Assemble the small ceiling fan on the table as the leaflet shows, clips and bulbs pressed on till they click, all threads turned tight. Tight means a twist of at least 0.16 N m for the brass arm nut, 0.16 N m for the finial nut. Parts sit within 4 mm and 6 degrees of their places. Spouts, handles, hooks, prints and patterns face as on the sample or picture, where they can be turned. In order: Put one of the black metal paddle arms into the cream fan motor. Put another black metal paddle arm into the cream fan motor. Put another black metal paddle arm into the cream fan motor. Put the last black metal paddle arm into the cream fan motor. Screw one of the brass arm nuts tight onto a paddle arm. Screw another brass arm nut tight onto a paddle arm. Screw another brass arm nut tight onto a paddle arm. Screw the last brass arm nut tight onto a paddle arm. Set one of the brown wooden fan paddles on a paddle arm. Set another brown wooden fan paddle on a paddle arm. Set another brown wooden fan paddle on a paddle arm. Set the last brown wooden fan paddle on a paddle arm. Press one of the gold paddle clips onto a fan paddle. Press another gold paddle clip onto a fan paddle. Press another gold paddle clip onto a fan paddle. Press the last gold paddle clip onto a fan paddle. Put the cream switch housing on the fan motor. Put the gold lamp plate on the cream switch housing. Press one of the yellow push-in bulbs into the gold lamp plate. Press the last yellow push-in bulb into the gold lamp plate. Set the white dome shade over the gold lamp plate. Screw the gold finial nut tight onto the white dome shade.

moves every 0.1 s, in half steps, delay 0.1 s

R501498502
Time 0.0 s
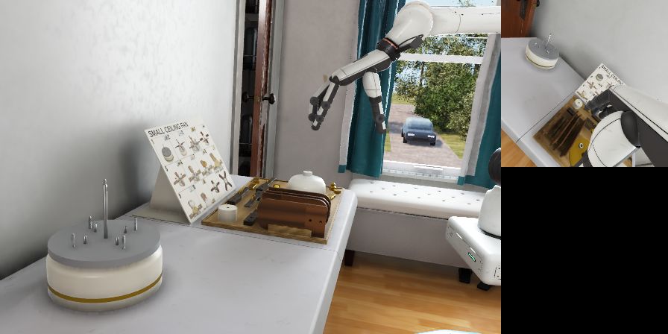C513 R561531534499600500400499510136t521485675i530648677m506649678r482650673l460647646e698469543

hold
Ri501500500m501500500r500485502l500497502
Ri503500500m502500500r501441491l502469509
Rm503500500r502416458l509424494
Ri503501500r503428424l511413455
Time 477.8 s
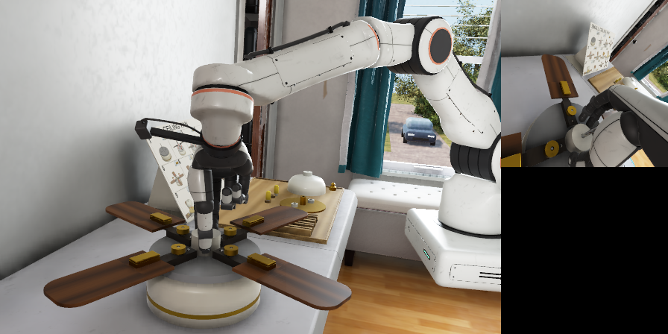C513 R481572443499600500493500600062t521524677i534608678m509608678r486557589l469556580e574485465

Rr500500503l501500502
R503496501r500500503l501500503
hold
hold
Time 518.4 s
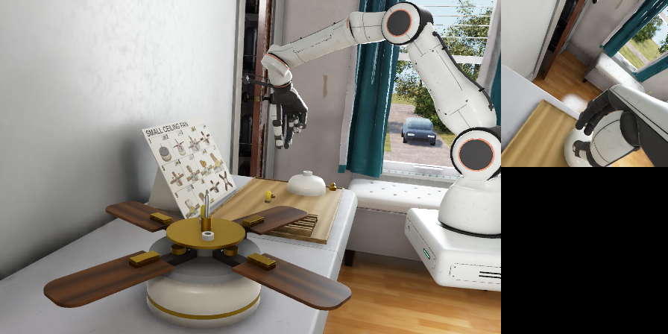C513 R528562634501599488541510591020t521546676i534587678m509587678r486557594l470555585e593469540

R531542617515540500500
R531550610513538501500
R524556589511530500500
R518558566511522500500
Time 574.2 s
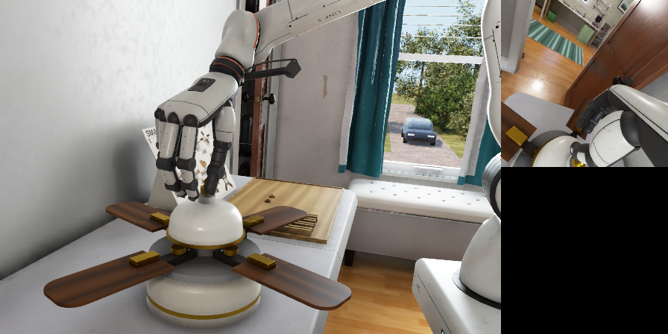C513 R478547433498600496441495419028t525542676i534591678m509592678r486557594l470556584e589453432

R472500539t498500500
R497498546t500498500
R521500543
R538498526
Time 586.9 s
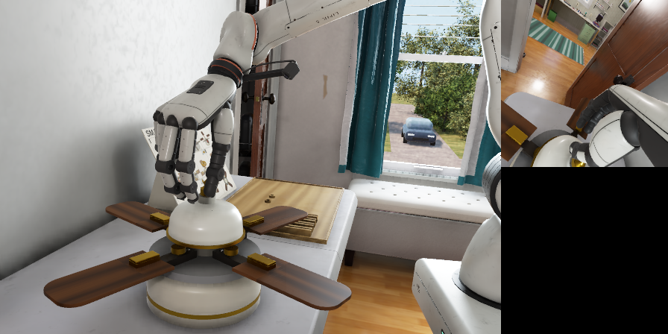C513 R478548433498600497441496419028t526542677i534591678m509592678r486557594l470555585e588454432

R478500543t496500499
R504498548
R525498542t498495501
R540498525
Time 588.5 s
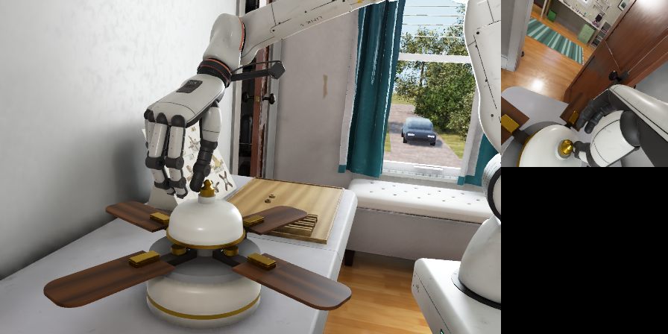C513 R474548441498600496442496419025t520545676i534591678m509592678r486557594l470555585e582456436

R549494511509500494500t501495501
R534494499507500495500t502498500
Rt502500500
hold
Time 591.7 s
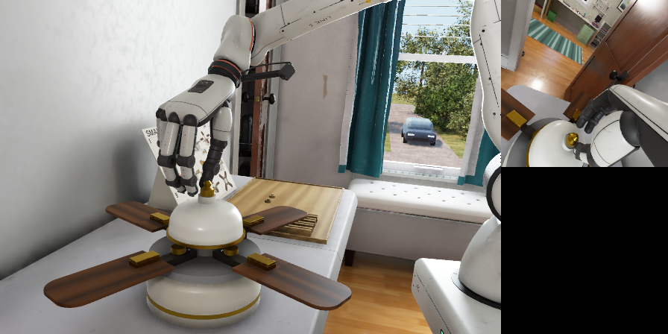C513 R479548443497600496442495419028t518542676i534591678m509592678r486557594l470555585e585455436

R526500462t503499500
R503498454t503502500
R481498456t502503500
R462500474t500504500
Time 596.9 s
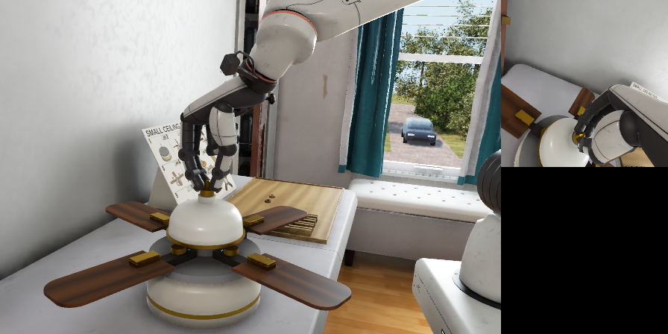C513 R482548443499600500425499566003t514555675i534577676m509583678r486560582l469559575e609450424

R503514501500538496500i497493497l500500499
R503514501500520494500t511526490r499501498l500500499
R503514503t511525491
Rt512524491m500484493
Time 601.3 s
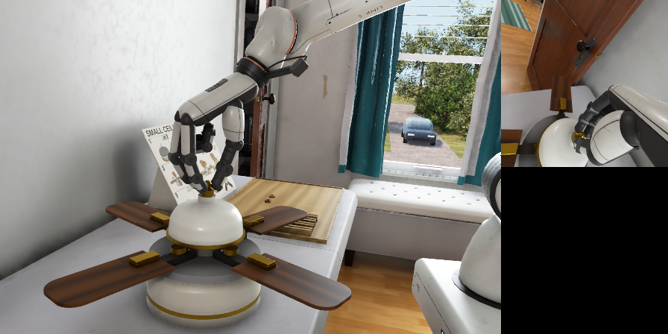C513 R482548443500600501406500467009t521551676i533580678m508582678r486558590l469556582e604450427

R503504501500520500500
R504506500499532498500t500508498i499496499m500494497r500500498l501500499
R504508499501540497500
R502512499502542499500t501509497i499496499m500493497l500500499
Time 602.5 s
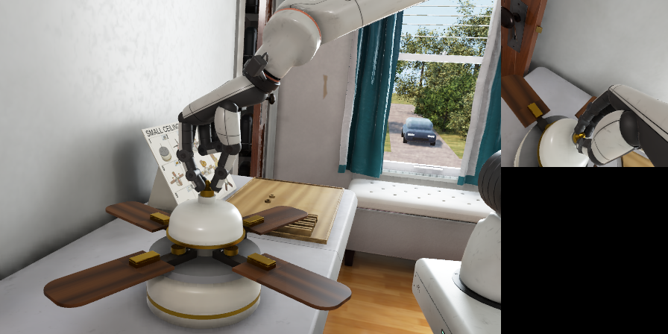C513 R482547443499600500410499543005t516553676i533576676m509583678r486558586l470557578e612450424

R503516501501562497500t507517495i499495499r500501498l500501499
R504514500503566497500t508518494i499495499l500500499
R502514499502570495500
R503514501502556495500t509519494i498494498m499488495r500500499l501500499
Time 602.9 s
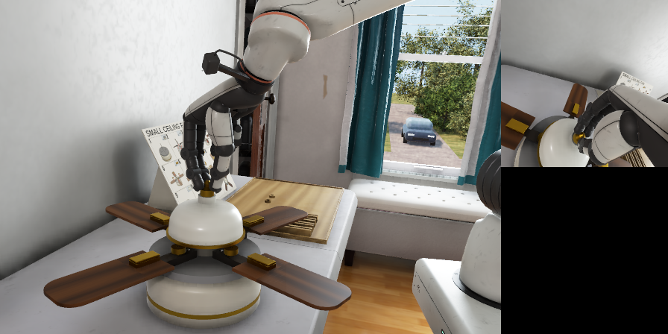C513 R482548443498600500438499579004t513554675i534576676m509583678r486559585l469557577e606450424

R504514500500536496500t511520494r500500499
R505514502500520494500t513521493i498495498m499487494r500501498l501501498
Rt513521493m499486494
Rt514522493i498495498r500501498l500501498
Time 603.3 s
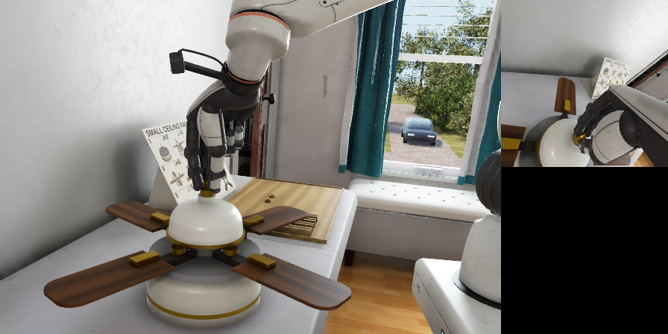C513 R481548443499600501458499591002t511555675i534574676m509583678r486560583l470558576e598451423

R507514502499502496500t514523492i498494498r499501498l500501498
Rr499501497
Rt512518494i498496498m499489495r500501498
Rt504507498i499498499m500496498r501500500
R505512502t500499500i500501500m500501500r501499502l500499501
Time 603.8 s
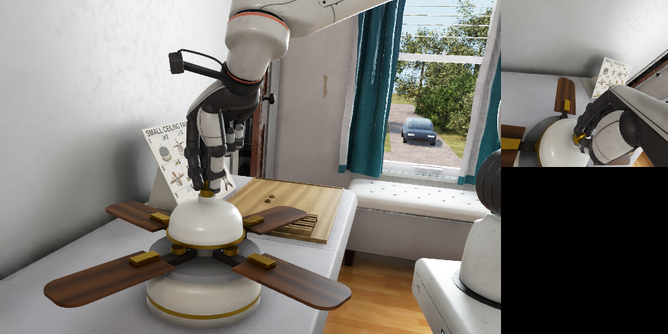C513 R481548443499600501458498591002t511555675i534574676m509583678r485561580l469559573e598451423

R505510502t500499500i500501500
R504508500t501498500i500503500m500502500
R504506500t501498500i500504500m500503500
R504504500499500498500t502494500i501508501m500505500r499500501l501500501
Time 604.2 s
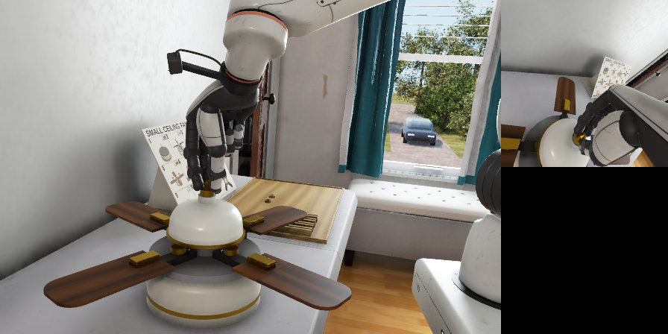C513 R481548443500600501458499591005t510553674i534575676m509584678r487560582l469558574e598451423

R505504502499488498500t507491501i501513502m500507500r500498504l501498505
R503504503499472498500t509492502i501515503r500496505l501499505
R503500503498448501500t508496502i500513503m499500500r500496505l500500505
R503496501498426501500i499504501r500498504l500500504
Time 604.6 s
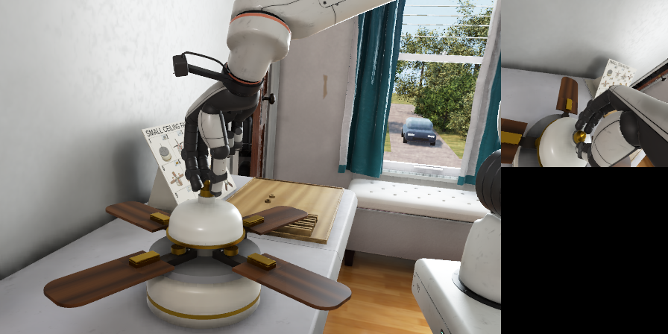C513 R482549443501600501450500586023t516545675i535587677m509591678r486557586l469557578e600451423

R503496501498428501500t502501500i499498500m500497500
R503496501499438503500t501501500r500500503l500500502
R501496502499446503500r500501502l501500502
R501496502497454503500i500499500r500501502
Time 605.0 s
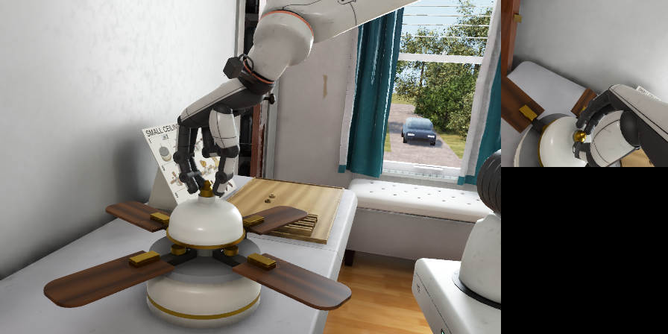C513 R482549443502600501414501551024t521544676i534590678m509589678r486555590l469557582e609450424

R501496502497458503500r500501502l501499501
R501496502499458503500l500499501
R501496502498460501500r499501502l500499501
R501498502498460501500
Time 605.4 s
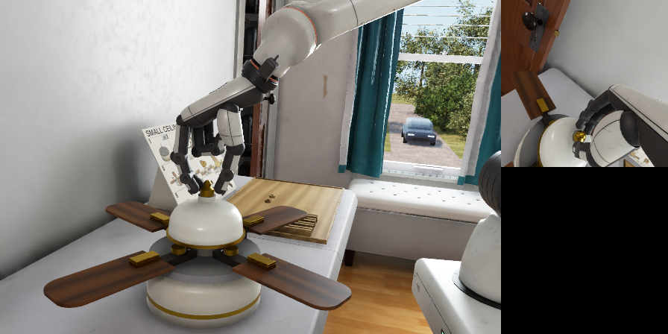C513 R482548443501600501402501520023t521544677i534589678m509589678r486556593l470556584e611450424

R501498502498460501500
R501498502498458501500
R501496502496456501500
R500498500496460501500
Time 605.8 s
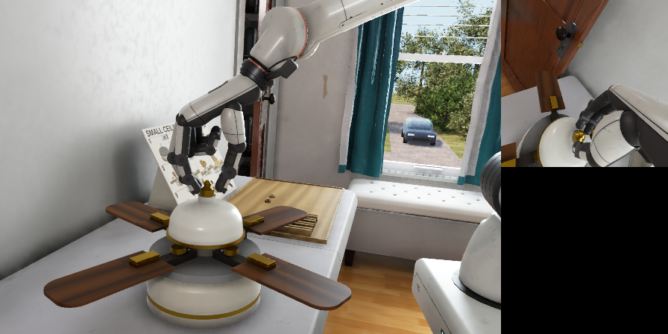C513 R482548443501600502401501489023t521544677i534589678m509589678r486557594l469556585e608450425

R500496500498472501500
R500498500498484501500
hold
hold
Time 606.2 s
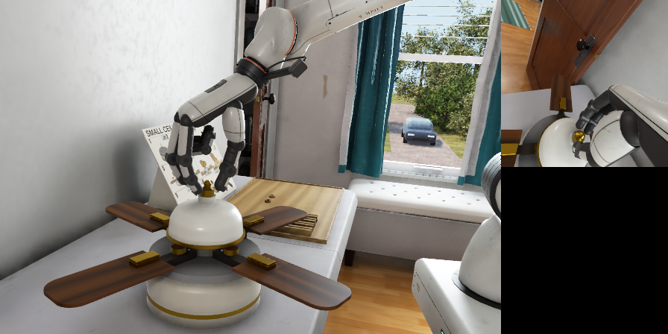C513 R482548443500600501406500467023t521544677i534589678m509589678r486557594l469556585e604450427

hold
R503500501t501504500i500495500m500496500
Rt501505500m500495500
R503498501i500494500m500495500
Rt500499500i500494500m500495500
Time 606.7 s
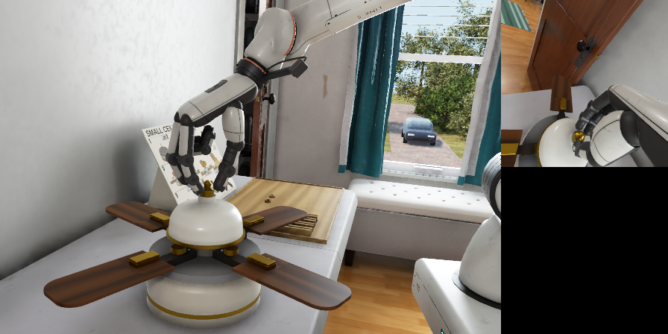C513 R482548443500600500406500467017t521547677i534585678m509585678r486557594l469556585e604451427

Rt500499500i500494500m500499500
Rt500505499i499498499m500498499r500500499
Rt501508498i499498498m499498498r500500498l501500498
R504500500t501508498i499497498m499497498r500501497l501500497
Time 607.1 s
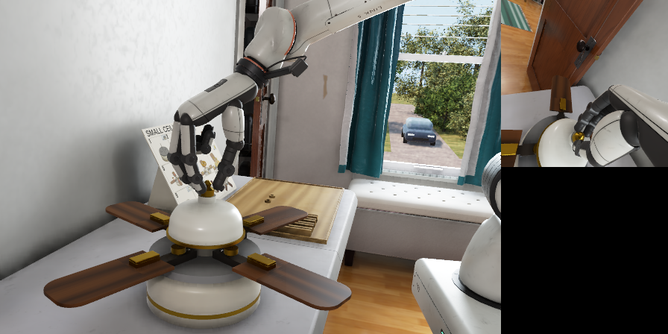C513 R482548443500600500406500467014t521547677i534581679m509583678r486557594l469556585e604450427

Rt500506499i499496499m500497499r500501497
Rt500504499m500496499r500501497l500500498
R503500501500506500500
R502504499500518500500t500504499m500495498
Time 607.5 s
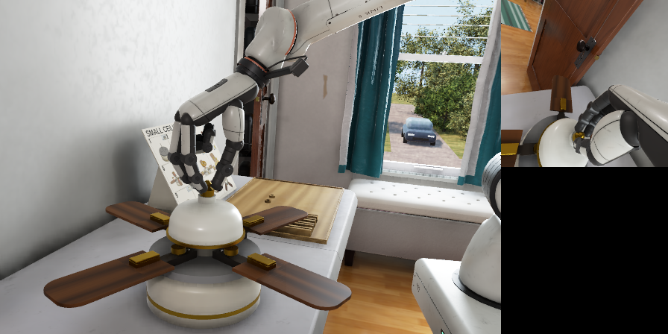C513 R482548443500600500406500467009t522551676i533581678m509583678r486558591l470556582e604450427

R503506501502530499500t500505499l501500499
R504508500501540497500t500506498i500497499m500494498r500500499
R504510499501544497500t501507498
R504512499502542499500t502508498i499497499m499492497r500501498l500501499
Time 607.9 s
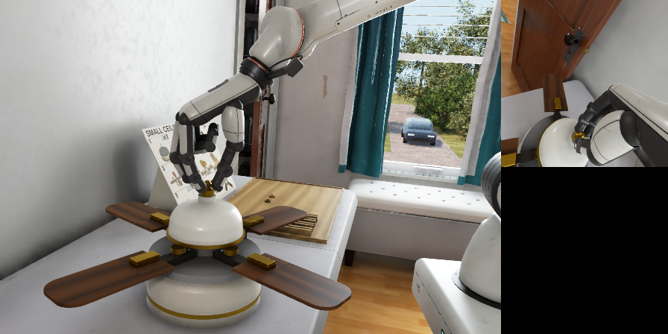C513 R482548443501600500401501487008t520552676i534580678m509583678r486558589l470556581e608450425

R504514499502540499500
R504514500502540499500
R504514500501540497500t505509498r500500499l501500499
R504514499501540497500
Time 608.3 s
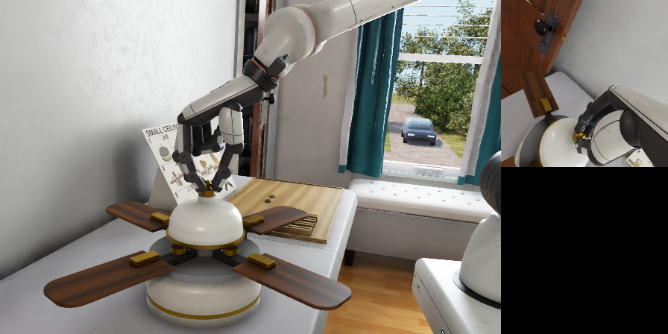C513 R482548443500600500402500517006t518552676i533578677m508582678r486558588l469557580e612450424

R503514501501542497500
R504514500501548497500t507510497m500491496
R504516500503554497500
R503516501503560497500t509512497i500499500m500489495r500500499l500500499
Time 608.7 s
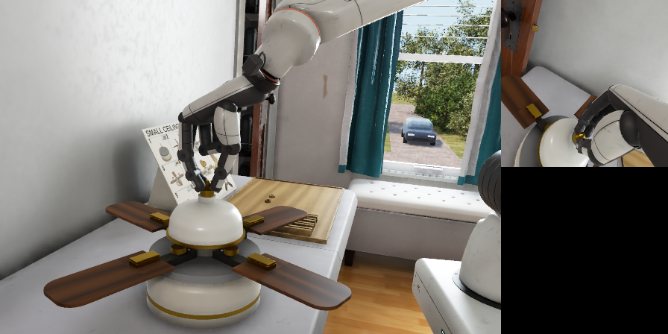C513 R482547443499600499412499547006t517553676i533576676m509583678r486558587l470557579e611450424

R503516501502566495500t506513496i499497499m500491496
R503514501500572496500
R503514501500558496500t506515495i498496498m499491496r499501499
R504514500500538496500
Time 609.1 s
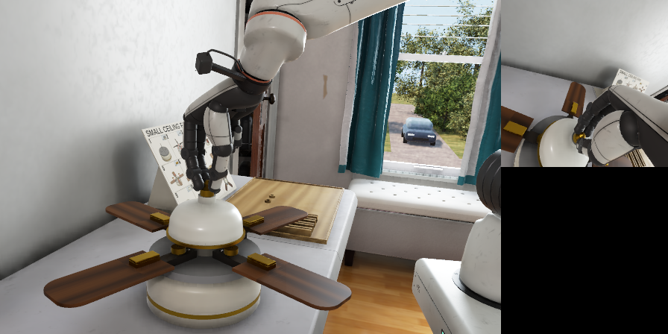C513 R482548443499600500443499582005t516553675i533576676m509583678r486558586l469557578e603451424

R505514502500520496500t509517495i498495499m499488496r500501499l501501499
hold
Rt511518495i498495499m499487495r500501498
R507514502t511520494m499487494l500500499
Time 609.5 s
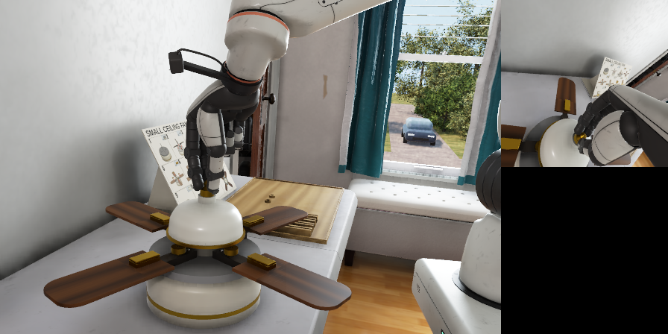C513 R481548443499600501458499591004t513553675i533575676m509583679r486559585l470558577e598451423

Rt510518495m499489495
Rt504507498i499498499m500495498r500499500
R507512502t500499500i500501500m501500500r500500501l501500501
R505510502t500499500m500501500
R505508502t501498500i500502500m500502500
Rt501498500i500503500m500503500
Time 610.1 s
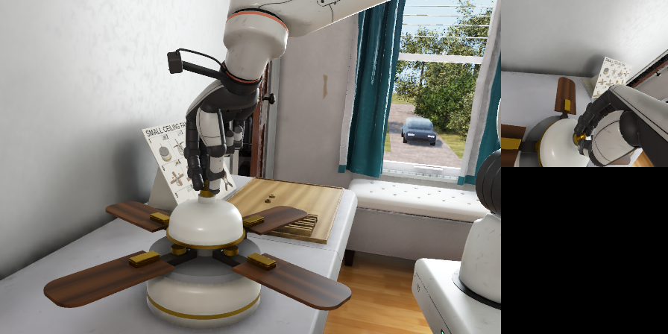C513 R481548443499600501458499591007t512552675i533575676m509584678r486559585l470558577e598451423

R504506500t502495500i500507501m500505500
R504500500t506490501i501515502m500508500r500500503l500499502
R503496501t508489501i501518502
R501496502t506495501i500517502m500502500l500500504
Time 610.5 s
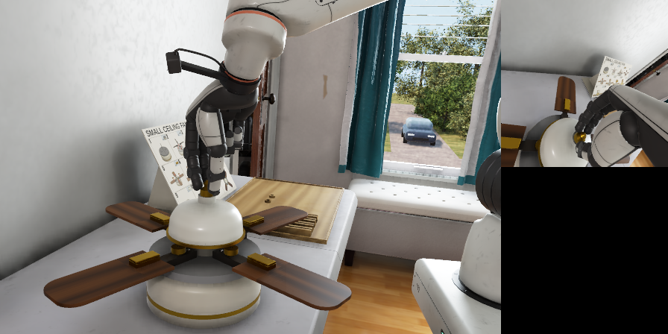C513 R481548442500600500459500591022t516544676i534585677m509591678r486559587l469557578e597451423

Ri500505501m500499500r500500503l500500502
Ri500498500l500500502
Ri500495500m500499500r500500503l500500502
Ri500498500
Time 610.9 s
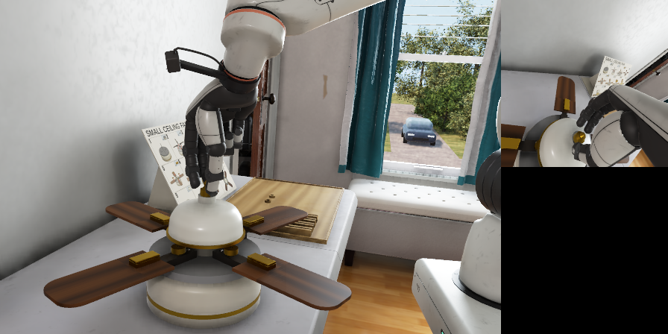C513 R481547442500600500459500591030t521542676i534593678m509592678r486559590l469557581e597451423

R501486502r500499502l501500502
R501468502l501499501
R502450499r500499502
R505440496r500499502l500499501
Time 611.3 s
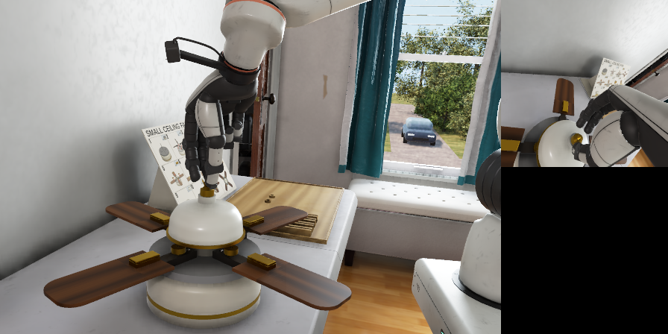C513 R481543443500600500459500591029t521542676i534592678m509591678r486558592l470556584e598451423

R519434482497504499500
R540434460495508498500
R561446437494510496500
R575460419491514493500l501500500
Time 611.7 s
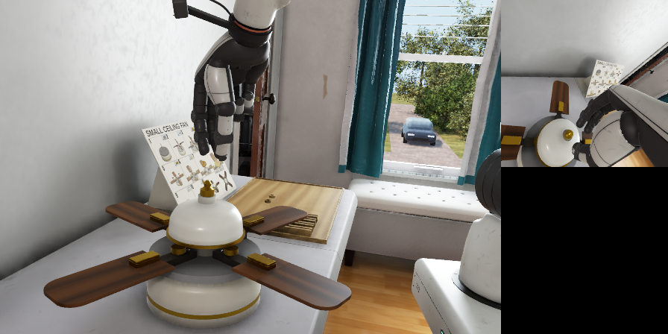C513 R487529436500600498463502593029t521542676i534592678m509591678r486557594l469556584e604450423

R583474411490516491500
R586484408490516491500
R587494410490516491500
R585502411489514489500
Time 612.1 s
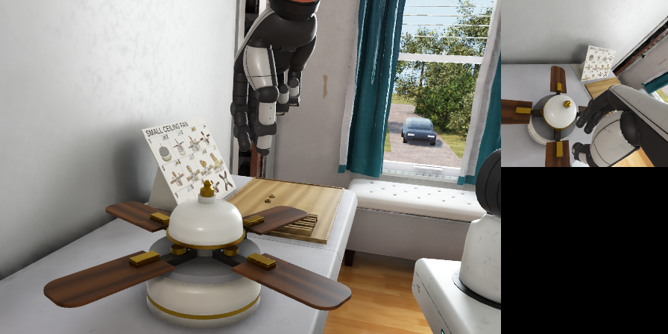C513 R505524416503600492474509596029t521542676i534592678m509591678r486557594l470556584e613450425

R576510421489512489500
R564518434491512488500
R545522456494508491500
R523524476495504493500
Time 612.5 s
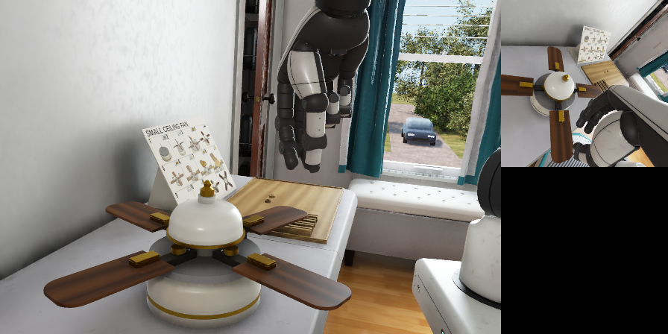C513 R520526400507599486484515598029t521542676i534592678m509591678r486557594l470556584e616450427

R510516492
hold
R503500501
hold
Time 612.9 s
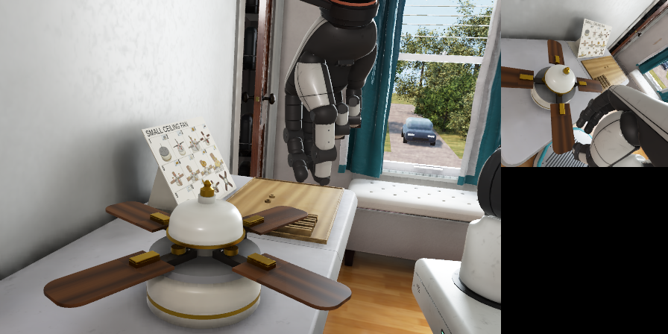C513 R522529398509598484485517597029t521542676i534592678m509591678r486557594l470556584e615450427

hold
hold
hold
hold
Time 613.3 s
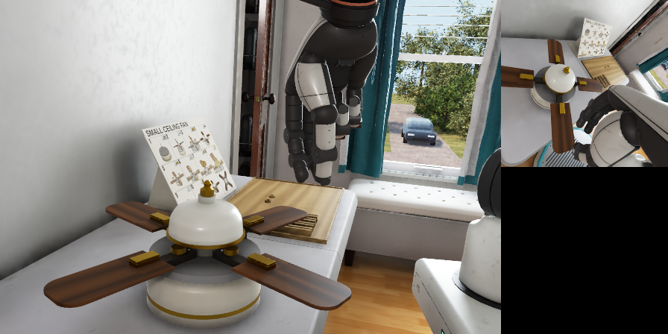C513 R522529397509598484485517597029t521542676i534592678m509591678r486557594l470556584e615450427

hold
hold
hold
hold
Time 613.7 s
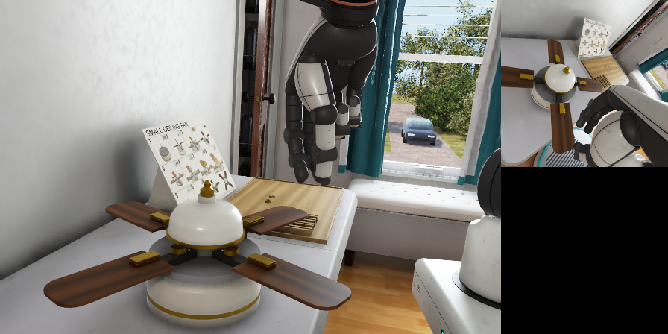C513 R522529397509598484485517597029t521542676i534592678m509591678r486557594l470556584e615450427

done
